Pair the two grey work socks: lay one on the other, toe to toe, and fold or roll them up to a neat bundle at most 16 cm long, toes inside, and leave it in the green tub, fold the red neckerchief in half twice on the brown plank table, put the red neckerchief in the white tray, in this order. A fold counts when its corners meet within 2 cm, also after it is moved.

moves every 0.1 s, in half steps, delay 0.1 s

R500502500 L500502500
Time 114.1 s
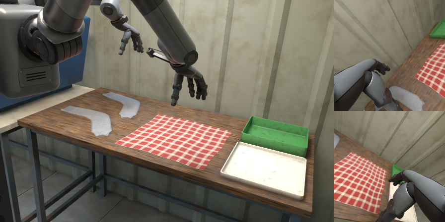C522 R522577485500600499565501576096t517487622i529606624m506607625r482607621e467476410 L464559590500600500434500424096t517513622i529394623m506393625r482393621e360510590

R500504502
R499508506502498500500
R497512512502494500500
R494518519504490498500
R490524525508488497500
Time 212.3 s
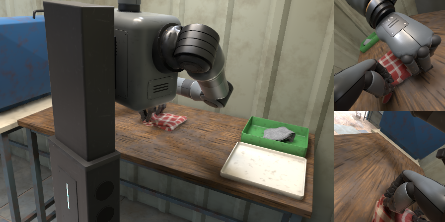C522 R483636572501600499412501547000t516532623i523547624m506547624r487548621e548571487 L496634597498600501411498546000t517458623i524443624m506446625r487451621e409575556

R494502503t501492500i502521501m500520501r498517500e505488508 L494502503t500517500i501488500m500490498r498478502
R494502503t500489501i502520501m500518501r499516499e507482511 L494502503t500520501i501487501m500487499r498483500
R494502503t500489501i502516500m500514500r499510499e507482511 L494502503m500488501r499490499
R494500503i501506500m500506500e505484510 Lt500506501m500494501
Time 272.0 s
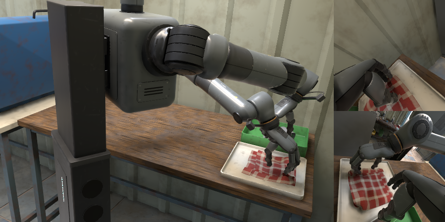C522 R614615502511599497406510468070t517504624i527589625m506590625r484590621e583544446 L603625467503600508416498555042t516482623i526424625m506424625r485424621e519558537

R476542504497466484500e500502496 L403508539519512490500e452518571
R478540502497468484500 L411508536517512490500
R484540500499474488500 L432514526513508493500
R488538499499484492500 L456522518510506497500
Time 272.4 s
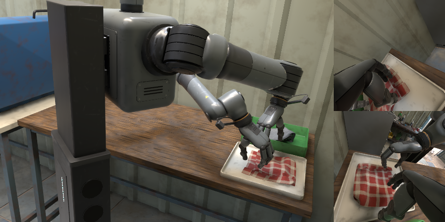C522 R610623503523597499418519445070t517504624i527589625m506590625r484590621e583546445 L584626476512597519421498561042t516483624i526424625m506424625r485424621e509562553

R494538499500492496500 L477528510506504499500
R498536498 L490530505
R498534498 L496530502
R496530498 L500526502
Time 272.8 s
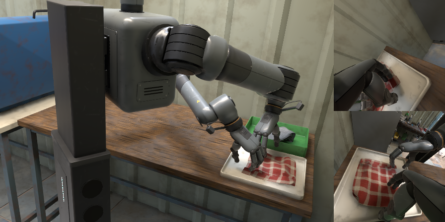C522 R609631503526597500422520441070t517504624i527589625m506590625r484590621e582549445 L579632478513597523422496562042t516483624i526424625m506424625r485424621e505564556

R498518498 L500518500
hold
R500504500
L500504502
hold
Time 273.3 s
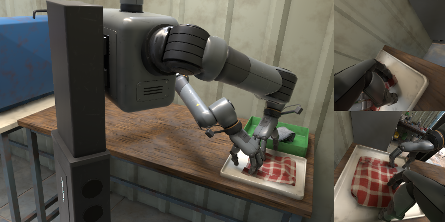C522 R609634502525597500422520441069t517504624i527589625m506590625r484590621e581551446 L579634478514597522422496563042t516483624i526424625m506424625r485424621e504566555

L502504504
R500504502r500501500 L503504506500502500500i500500499
L505504510500504500500
L507504511500506500500i500499500
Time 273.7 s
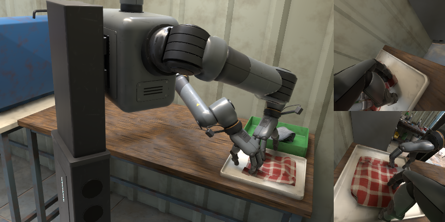C522 R609634502525597500422520441069t517504624i527589625m506590625r484590621e581551446 L580634478514597522423497563042t516483624i526425624m506424625r485424621e504566555

Rm500501500 L509502511500506500500
L509502511500506500500
L509504513500506500500
L507504513500504500500
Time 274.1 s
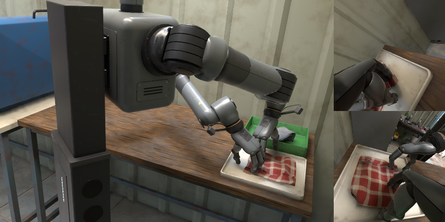C522 R609634502525597500422520441070t517504624i527589625m506590624r484590621e581551446 L582634480515597521426497567042t516483624i526424625m506424625r485424621e505564556

L505504512502504500500
L505504508500504502500
L505504506491502509500
L505506506483500516500
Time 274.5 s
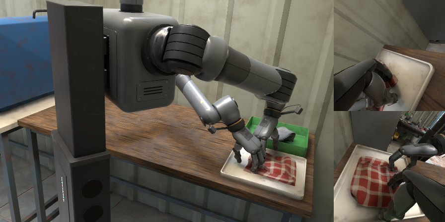C522 R609634502525597500422520441070t517504624i527589625m506590624r484590621e581551446 L583634482515597520428497569042t516483624i526424625m506424625r485424621e505562557

L505506506482498520500
L505506506482498520500e515468507
R500504500r500501500 L503506506480498520500
Rm500501501 L503508506480498520500m500499500
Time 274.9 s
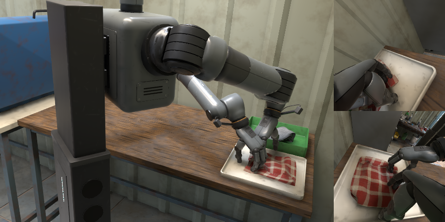C522 R609634502525597500422520441070t517504624i527589625m506590624r484590621e581551446 L583634483501600506428497569042t516483624i526424625m506425625r485424621e507558559

L502508504482500520500
L500508504484500518500
L500508502
R500504502m500502500 L498508500496500504500m500498501
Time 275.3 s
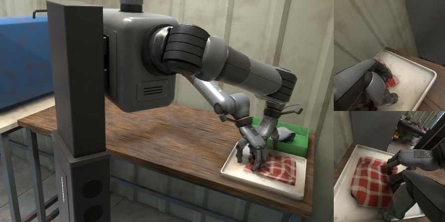C522 R609634502525597500422520441069t517504624i527589625m506590625r484590621e581551446 L584634483489599493428497569042t516483624i526424625m506425624r485424621e509554559

R500504504
R503504506
R505504510
R505504512 L498508500m500497502
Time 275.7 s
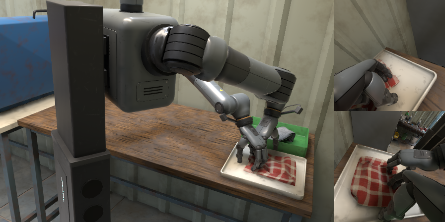C522 R609634503525597500422520441070t517504624i527589625m506591625r483591621e580551447 L584634483489599492428498569042t516483624i526424625m506425624r485424621e509553559

R505504512
R505504512
R505504512m500499501 Lm500496502
R505504510r500499500
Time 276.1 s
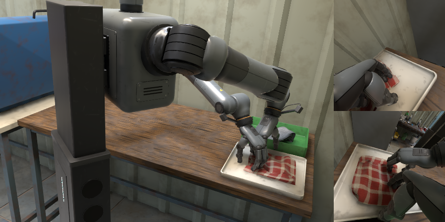C522 R610633505525597500422520441071t517504624i527589625m506592625r483591621e579551450 L584634483489599492428498569042t516483624i526424625m506425624r485424621e509553559

Rm500498500
hold
Lm500496501
Rm500499500 Lm500495501
hold
R500502502
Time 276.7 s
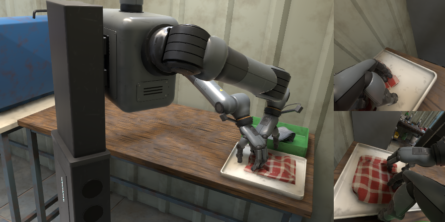C522 R610633506525597500422520441070t517504624i527589625m506590625r484590621e579551452 L584634483489599492428498569042t516483624i526424625m506424624r485424621e509553559

R500496502m500499500 L498508500
R502490502 L498506500
R502486500
R500484500 L498504500m500496502
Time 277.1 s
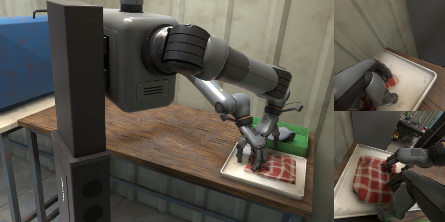C522 R610632506526597500422521441069t517504624i527589625m506590625r484590621e579551451 L584634483489599492428498569043t516483624i526424625m506424624r485424621e509553559

R500484500 L498500500
R500484500m500501500 L498496500
R500484500 L498494498
R500484502 L498488498502500500500m500499500
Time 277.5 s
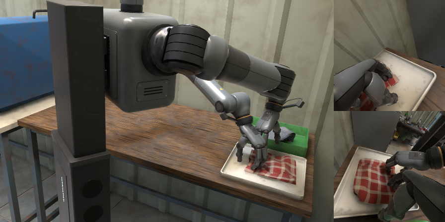C522 R610628506526597500422521441070t517504624i527589625m506590625r484590621e580549449 L584633483488599492428497569044t516483624i526424625m506421626r485424621e509553559

R500476500 L494472497506500495500m500502499
R500468500e511474489 L486456497507498491500m500503499
R502460498500508504500 L469452509507492485500m500503499
R508454497501518508500 L452456529502486480500
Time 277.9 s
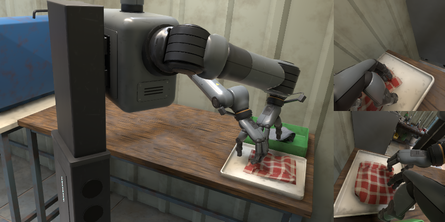C522 R611622506525597500422521441070t517504624i527589625m506590625r484590621e582546448 L582626483493600496427498568043t516483624i526424625m506422625r485424621e508551562

R516458495501530514500 L441472556494474474500
R519466492502540518500 L439490580487464471500
R521472492504540518500 L458508590485460471500
R521478492506538518500 L485518592485460471500
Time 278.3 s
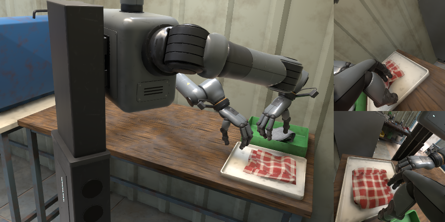C522 R614613504514599496408512463070t517504624i527589625m506590625r484590621e583543447 L571620496514599492415516551043t516483624i526424625m506423625r485424621e486559575

R519484490507534515500 L508524588487462471500
R517488488507530511500 L522528582491464473500
R513490493505524508500 L522526568494470478500
R510494495503518508500 L515522551497478484500
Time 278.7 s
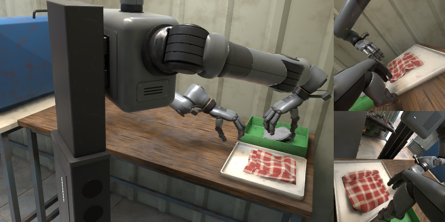C522 R617609502504600499401504487070t517504624i527589625m506590625r484590621e583542446 L574624514536593490410537524043t516483624i526424625m506424625r485424621e461575571

R504498498502510504500 L507514528499488490500
hold
hold
hold
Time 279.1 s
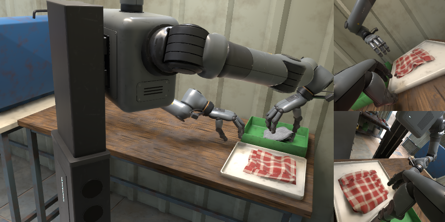C522 R618608502502600500400502493070t517504624i527589625m506590625r484590621e584542445 L576625519542591492411543517043t516483624i526424625m506424625r485424621e454581565

R500492500 L488484501
R498478500 L474462500
R498464500 L462444498e479462534
R498458500 L455434496e475456536
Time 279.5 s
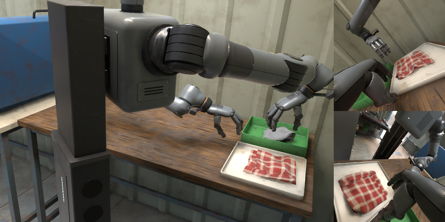C522 R618605502501600500400501493070t517504624i527589625m506590625r484590621e584541444 L573620519542591492411542517043t516483624i526424625m506424625r485424621e452579568

R500456500 L455430496e473454535
R500458500 L457432496e475454531
R500468500 L466446497e480462524
R500478500 L476462498e488472517
